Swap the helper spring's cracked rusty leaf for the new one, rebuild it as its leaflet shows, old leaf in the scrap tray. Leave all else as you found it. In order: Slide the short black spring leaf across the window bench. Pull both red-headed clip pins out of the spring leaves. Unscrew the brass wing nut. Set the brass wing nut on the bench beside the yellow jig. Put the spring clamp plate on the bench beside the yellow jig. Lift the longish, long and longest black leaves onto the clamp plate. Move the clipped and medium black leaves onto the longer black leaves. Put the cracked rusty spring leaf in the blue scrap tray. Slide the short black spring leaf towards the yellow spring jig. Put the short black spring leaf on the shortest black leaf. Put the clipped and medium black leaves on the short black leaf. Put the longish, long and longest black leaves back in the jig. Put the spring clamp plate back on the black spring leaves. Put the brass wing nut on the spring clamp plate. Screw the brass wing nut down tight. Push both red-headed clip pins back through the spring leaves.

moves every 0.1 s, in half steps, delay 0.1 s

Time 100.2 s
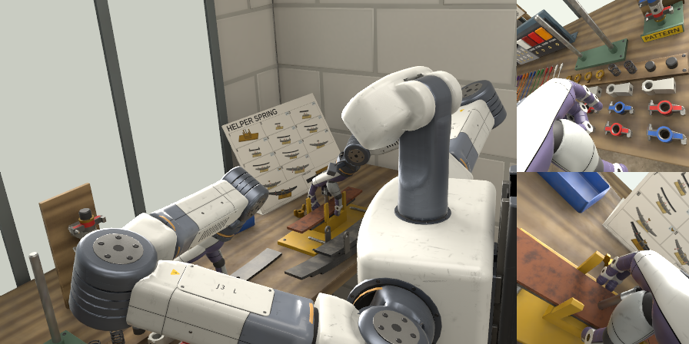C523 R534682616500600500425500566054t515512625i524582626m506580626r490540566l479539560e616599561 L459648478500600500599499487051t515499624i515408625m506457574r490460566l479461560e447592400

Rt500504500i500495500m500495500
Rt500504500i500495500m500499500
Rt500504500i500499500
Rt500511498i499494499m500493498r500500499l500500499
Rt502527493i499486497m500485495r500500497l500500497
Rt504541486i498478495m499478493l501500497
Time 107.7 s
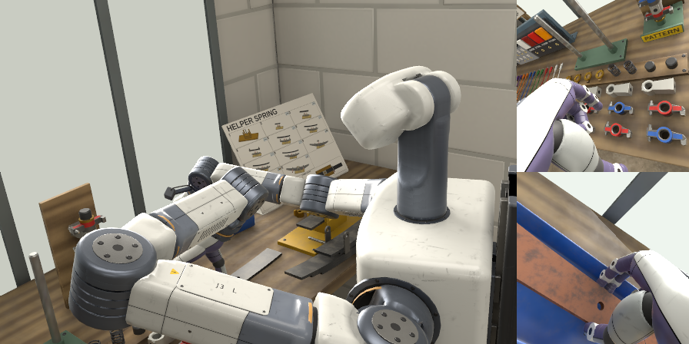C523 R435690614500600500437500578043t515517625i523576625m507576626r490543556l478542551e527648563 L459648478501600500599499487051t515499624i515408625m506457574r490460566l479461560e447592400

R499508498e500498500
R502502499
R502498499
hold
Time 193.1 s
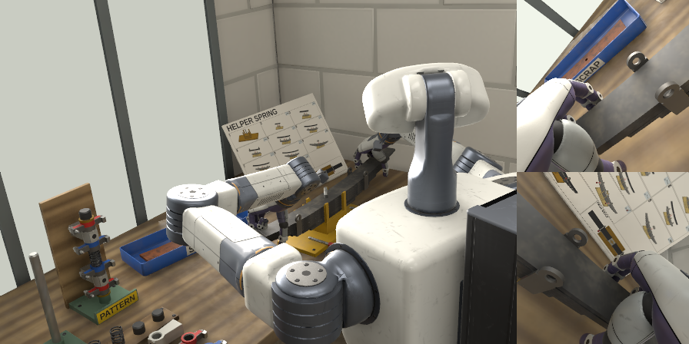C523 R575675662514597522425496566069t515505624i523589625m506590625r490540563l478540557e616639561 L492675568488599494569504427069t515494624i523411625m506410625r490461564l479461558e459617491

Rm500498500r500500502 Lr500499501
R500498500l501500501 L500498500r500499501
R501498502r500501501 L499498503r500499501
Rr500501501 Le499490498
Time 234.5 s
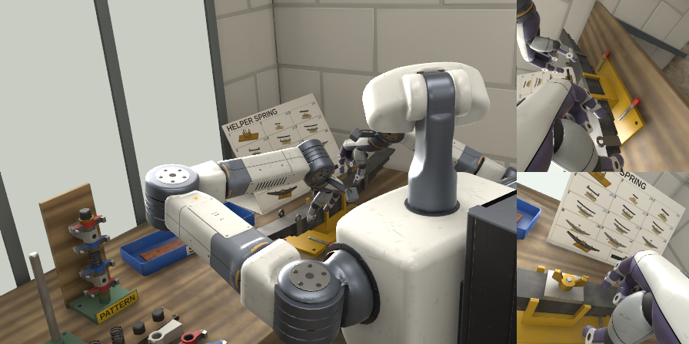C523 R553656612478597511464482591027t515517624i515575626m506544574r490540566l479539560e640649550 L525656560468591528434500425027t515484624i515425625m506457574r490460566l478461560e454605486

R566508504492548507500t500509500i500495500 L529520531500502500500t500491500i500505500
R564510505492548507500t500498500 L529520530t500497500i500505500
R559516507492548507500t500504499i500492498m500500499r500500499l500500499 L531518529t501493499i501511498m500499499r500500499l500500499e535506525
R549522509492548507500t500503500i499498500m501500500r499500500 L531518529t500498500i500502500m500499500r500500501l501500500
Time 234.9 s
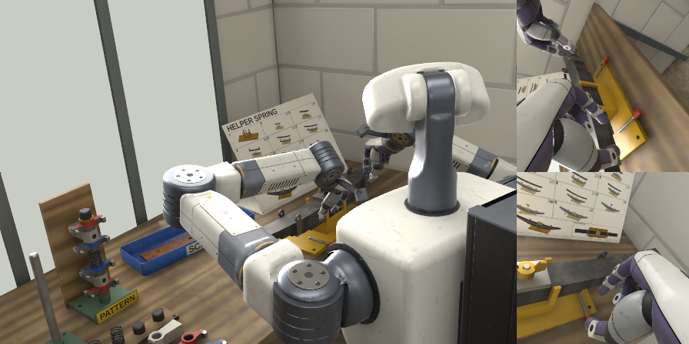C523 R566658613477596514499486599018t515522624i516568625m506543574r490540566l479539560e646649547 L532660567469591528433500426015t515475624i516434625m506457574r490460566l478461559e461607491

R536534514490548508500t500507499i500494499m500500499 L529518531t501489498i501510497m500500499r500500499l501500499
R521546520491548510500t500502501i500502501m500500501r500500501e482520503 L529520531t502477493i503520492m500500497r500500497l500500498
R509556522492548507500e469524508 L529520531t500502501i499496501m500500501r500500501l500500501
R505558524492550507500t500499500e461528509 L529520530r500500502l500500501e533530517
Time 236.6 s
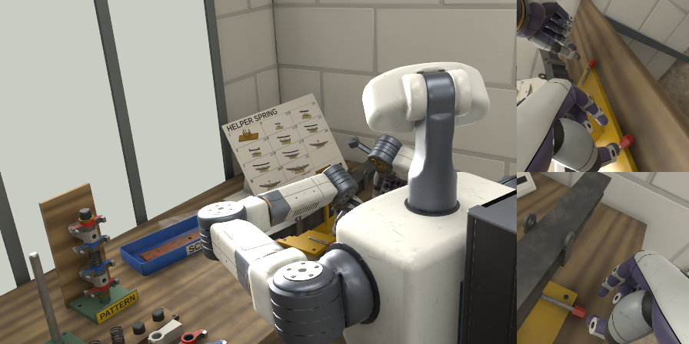C523 R573679622476595520565500576014t515527624i515567626m506543575r490540566l479539559e633659549 L539679580469591528433500426014t515474624i515433625m506456574r490460566l479461559e472630498

R498508501t500502500i500496499m500500499 L498508501t500497500i500503500
R497518503t501508499i501491498m500500498r500500498l500500499 L495516504500502500500t500492498i501508498m500500498r500500498l500500499
R494532507t500503500i500496499m500500499r500500499l501500500 L488530509t500496499i500504499m500500499r500500499l501500500
R492540507t501508498i501492498m500500498r500501498l500500499 L484540513t500501500i500498500m500500501r500500501l500500501
R492544507t500497501i499504501m500500501r500500501l500500501 L484544515i499496501r500500501l500500501
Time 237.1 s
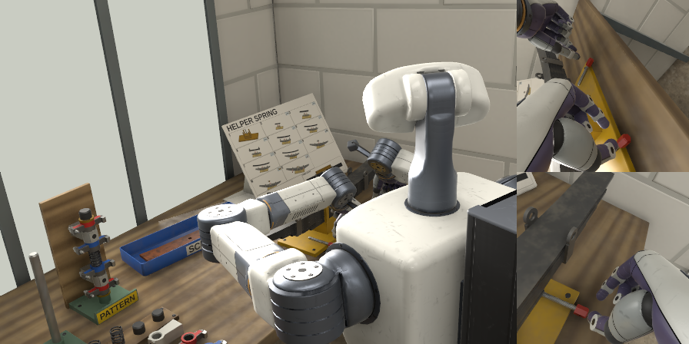C523 R572683623476595519564500576006t515531624i516561624m506543573r490540565l479539559e632661548 L537684581469591529433500426006t515469623i516438624m506456573r490460565l479461559e472633498

R492540507l500500501 L486538514m500500501
R494530507t499495501 L491530510t500501501
R493524505 L492522507
R494516502 L495516504
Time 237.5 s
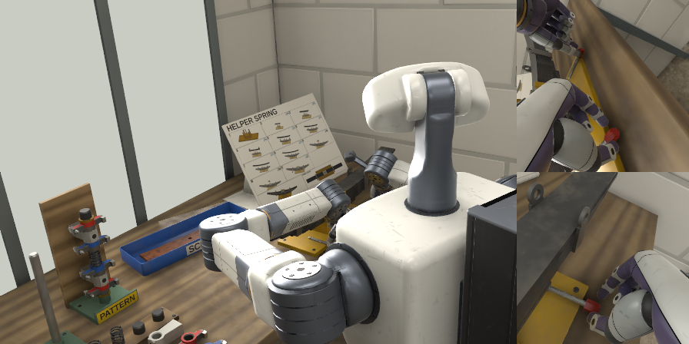C523 R570691625476595519565500576010t515529624i515564625m506543574r490540566l479539560e631664547 L535691584469591529433500426011t515472624i515435625m506456574r490460566l479461560e472637497

R496510501 L496510501e501516497
R500504500 L498506501
L498502501
hold
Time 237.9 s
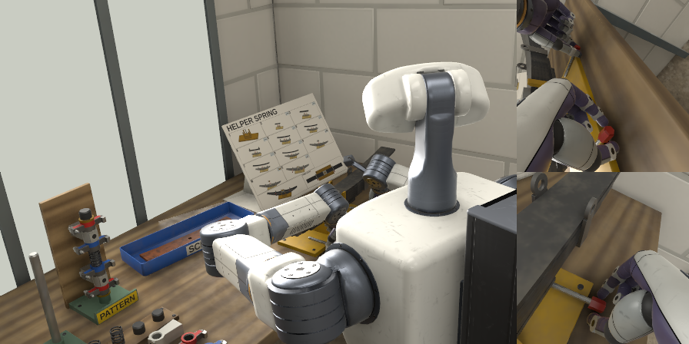C523 R570693625476595519564500576010t515529624i515564625m506543574r490540566l479539560e630665547 L534693584469591529432500426011t515472625i515435625m506456574r490460566l479461560e472639497

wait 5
Rt500505500i500496500 Lt500494500i500504500
hold
Ri500496500 Lt500494500i501505500
Rt500504500i501495500 Lt500495500i501505500
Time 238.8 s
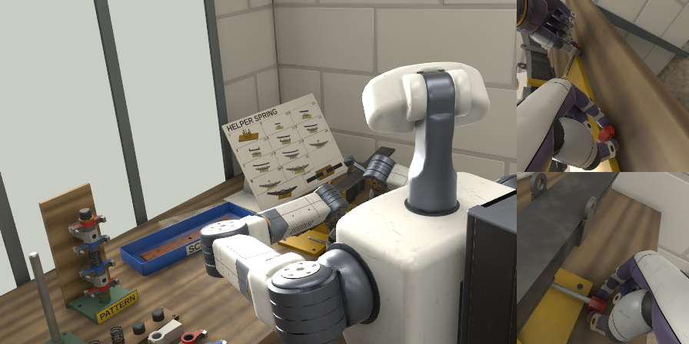C523 R570693625476595520564500576005t515533624i515561625m506543574r490540566l479539560e630665547 L534693584469591529433500426004t515467625i515438625m506456574r490460566l479461560e472639497

Lt500497500
Rt500501499i500498499 Lt500494498i500505498m500500499l500500499
Rt501508497i501492497m500500498r500500498l500500499 Lt501488496i502511496m500500497r500500497l500500497
Rt501514495i502486495m500500497r500500497l501500497 Lt502482493i503516493l501500497
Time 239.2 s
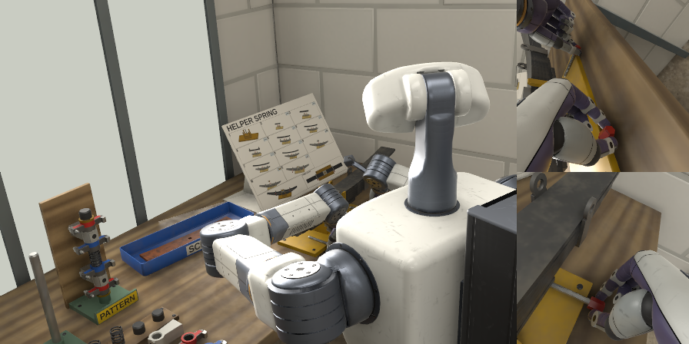C523 R570693625476595520564500576003t515533624i516559625m506543574r490540566l479539560e630665547 L534693584469591529433500426002t515465625i516440625m506456574r490460566l478461559e472639497

Rt502516494i503485494m500500497r500500497 Lt502483494m500500497r500500497
Ri503485494m500500497r500500497l501501497 Li502517494m500500497r500500497l501499498
Rm500500497r500500497 Lm500500497l501499498
Rm500500497r500500497l500500498 Lm500500497r500500497l500500498
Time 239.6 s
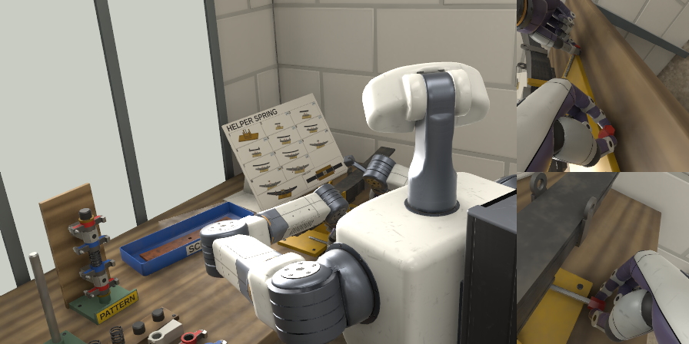C523 R570693625476595520564500576001t515535623i517558625m507544570r490540562l479540556e630665547 L534693584469591529433500426001t515464624i516441625m506456570r490460562l479460556e472639497

Rt502515495m500500497r500500497l500500498 Lt502483494m500500497r500500497l500500498
hold
R502498499m500500497r500501497l500501498 L500498500i503516494m500500497r500499497l500499498
R502494499 L502494499
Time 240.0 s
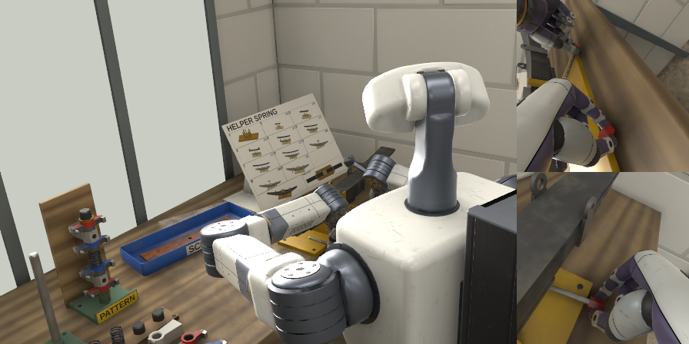C523 R570693625476595519564500576001t515535623i517558625m507544567r490540559l479540554e630665547 L534693584469591529433500426001t515464624i516441625m507456567r490460559l479460553e472639497

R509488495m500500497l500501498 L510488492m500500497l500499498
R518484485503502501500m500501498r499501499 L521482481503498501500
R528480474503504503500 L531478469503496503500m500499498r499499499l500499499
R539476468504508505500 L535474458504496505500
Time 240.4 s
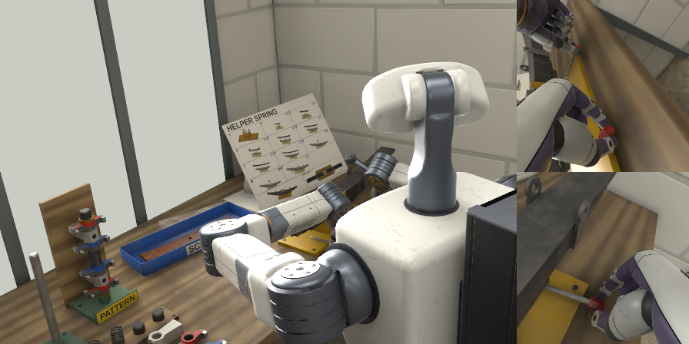C523 R572690623476595521565500576001t515535623i517558625m507544563r490541557l478541552e634664545 L537690582468590529433501426001t515464624i516441625m507456563r490459557l478459551e473638497

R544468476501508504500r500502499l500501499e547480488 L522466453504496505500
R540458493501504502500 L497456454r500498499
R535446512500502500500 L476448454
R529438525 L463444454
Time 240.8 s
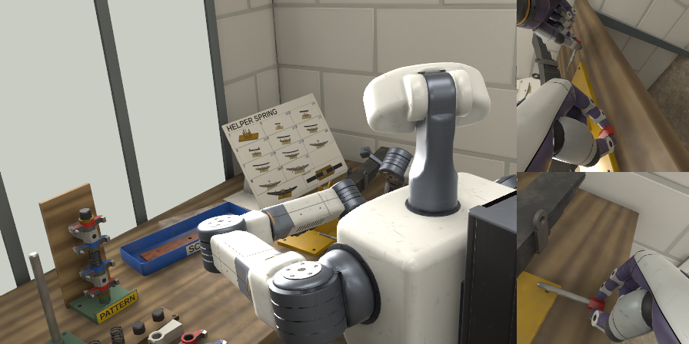C523 R580684619475594523568500573001t515535623i517558625m507545563r490543556l478542551e641661544 L540684573465589531435501424001t515464624i516441625m507455563r490458556l478458551e470636497

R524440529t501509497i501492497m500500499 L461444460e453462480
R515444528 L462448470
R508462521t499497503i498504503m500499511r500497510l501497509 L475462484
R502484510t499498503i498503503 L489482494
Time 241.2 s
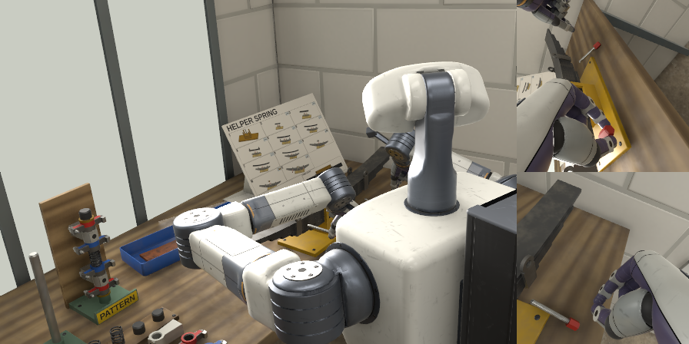C523 R585671625475594523569500573000t516541622i518552623m507545563r490543556l478542551e641655547 L532671564465589531435501424001t515464624i516441625m507455563r490457555l478458551e459629491

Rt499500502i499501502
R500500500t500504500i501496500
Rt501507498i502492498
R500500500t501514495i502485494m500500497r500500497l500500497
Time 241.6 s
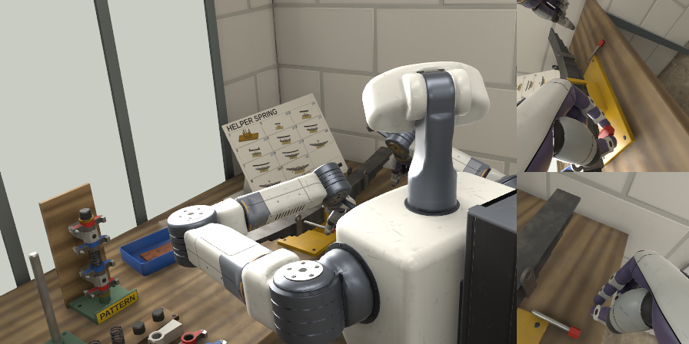C523 R585670626475594523569500573000t515541625i517553626m507544574r490540566l479539559e641655547 L531670564465589530435501424001t515464624i516441625m507455563r490457555l478458551e459628491

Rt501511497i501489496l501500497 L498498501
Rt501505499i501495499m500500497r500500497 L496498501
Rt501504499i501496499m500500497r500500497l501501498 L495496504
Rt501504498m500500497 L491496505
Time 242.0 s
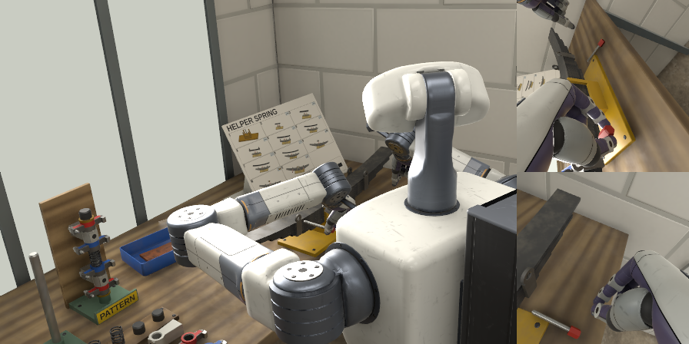C523 R585670626475594523569500573000t515542625i516553626m507544570r490540562l479539557e641655547 L530670564465589530435500424001t515464624i516441625m507455563r490457555l478458551e459628491

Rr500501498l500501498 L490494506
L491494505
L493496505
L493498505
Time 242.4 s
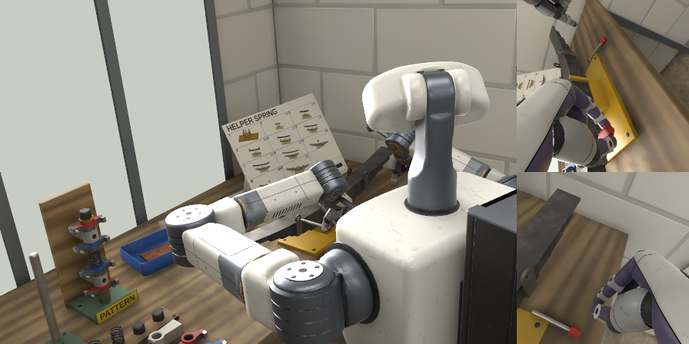C523 R585670626475594523569500573000t515541624i517552626m507544568r490541560l479540554e641655547 L529669565465589530435500424001t515464624i516441625m507455563r490457555l478458551e458627491

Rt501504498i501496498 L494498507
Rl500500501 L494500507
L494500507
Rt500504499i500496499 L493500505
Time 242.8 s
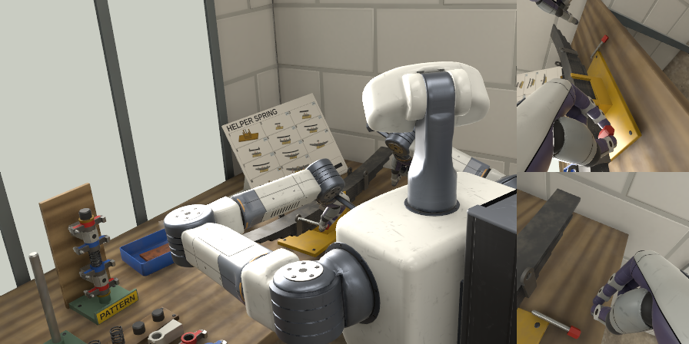C523 R585670626475594523569500573000t515541624i517552625m507544568r490541560l479540554e641655547 L528668567465589530435501424001t515464624i516441625m507455563r490457555l478458551e458627491

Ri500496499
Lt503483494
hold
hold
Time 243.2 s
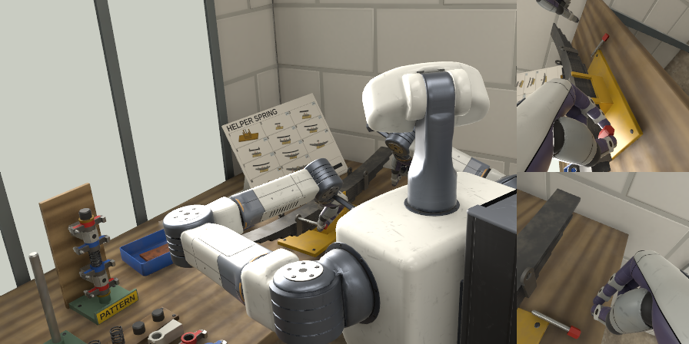C523 R585670626475594523569500573000t515541624i517552626m507544568r490541560l478540555e641655547 L527668567465589530435501424001t516464624i516441625m507455563r490457555l478458551e457627490

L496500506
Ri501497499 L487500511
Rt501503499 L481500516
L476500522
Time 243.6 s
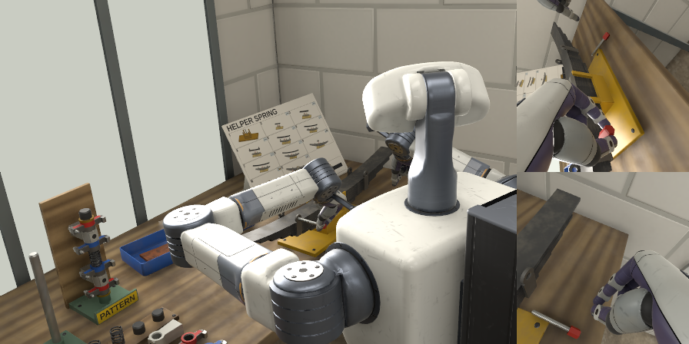C523 R585670626475594523569500573000t515541624i517553626m507544568r490541560l478540555e641655547 L525669569465589530435500424001t516464624i516441625m507455563r490457555l478458551e457627490

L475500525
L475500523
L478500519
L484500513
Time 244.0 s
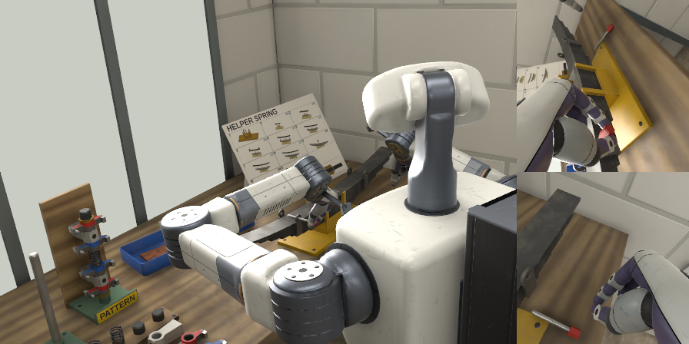C523 R585670626475594523569500573000t515541624i517553626m507544568r490541560l478540555e641655547 L521669573465589530435500424001t516464624i516441625m507455563r490457555l478458551e456628490

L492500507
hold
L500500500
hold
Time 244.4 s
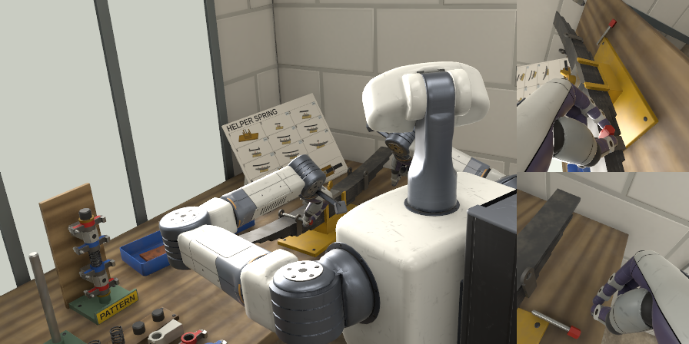C523 R585670626475594523569500573000t515541624i517553626m507544568r490541560l478540555e641655547 L518669575465589530435501424001t516464624i516441625m507455563r490457555l478458551e456628489

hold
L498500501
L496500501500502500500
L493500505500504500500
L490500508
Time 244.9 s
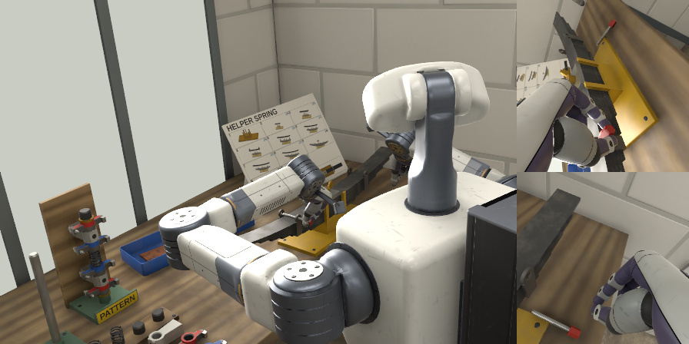C523 R585670626475594523569500573000t515541624i517553626m507544568r490541560l478540555e641655547 L518669575466589531434501425001t516464624i516441625m507455563r490457555l478458551e455628489

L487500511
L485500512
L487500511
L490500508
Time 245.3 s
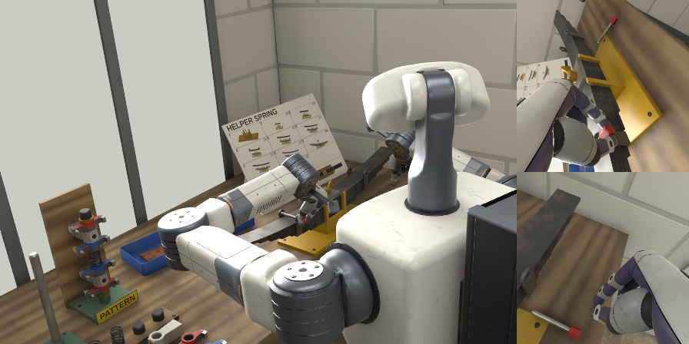C523 R585670626475594523569500573000t515541624i517553626m507544568r490541560l478540555e641655547 L515669577466589531433501425001t516464624i516441625m507455563r490457555l478458551e455628489

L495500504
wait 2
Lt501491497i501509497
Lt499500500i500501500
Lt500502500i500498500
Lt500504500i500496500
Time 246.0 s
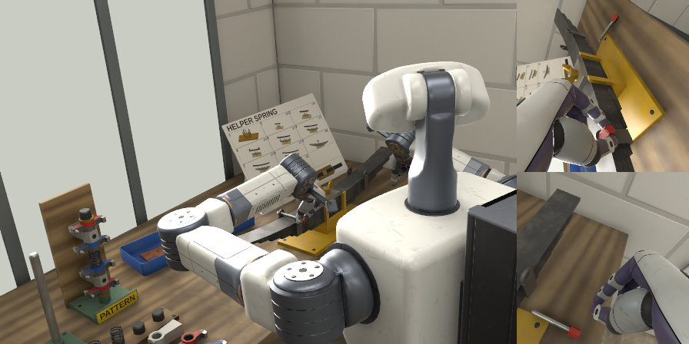C523 R585670626475594523569500573000t515541624i517553626m507544568r490541560l478540555e641655547 L514668578466589531433501425003t516465625i516440626m507455563r490457555l478458551e455628489

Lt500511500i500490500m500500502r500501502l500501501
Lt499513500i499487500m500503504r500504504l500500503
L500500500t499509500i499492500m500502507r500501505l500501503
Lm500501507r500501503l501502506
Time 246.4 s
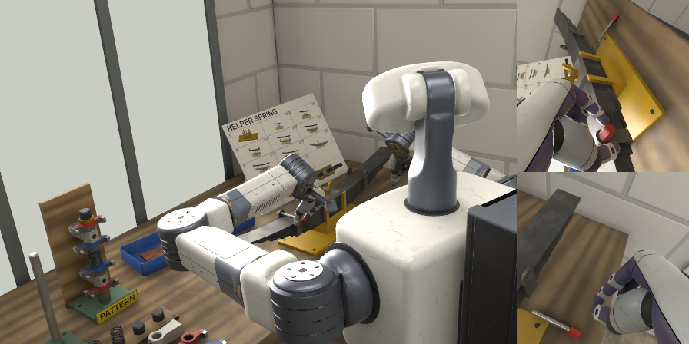C523 R585670626475594523569500573000t515541624i517553626m507544568r490541560l478540555e641655547 L514669578466589531434501425016t516475625i516430626m507456565r490458558l478459552e455628489

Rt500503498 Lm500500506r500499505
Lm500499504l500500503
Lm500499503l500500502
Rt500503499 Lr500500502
